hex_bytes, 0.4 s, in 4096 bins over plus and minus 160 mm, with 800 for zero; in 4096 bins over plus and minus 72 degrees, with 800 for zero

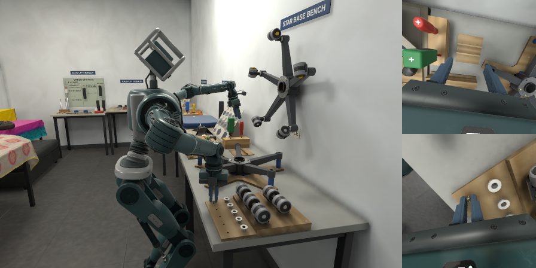R 50 477 875, 0 100 0, 99 0 -16, 9. L 247 251 1576, 27 96 3, 13 0 -99, 66. Base. Camera 500, 0 23 97, 100 0 0

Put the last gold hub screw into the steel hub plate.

81C8074C6800800800FEE80080080080080080066B800800800
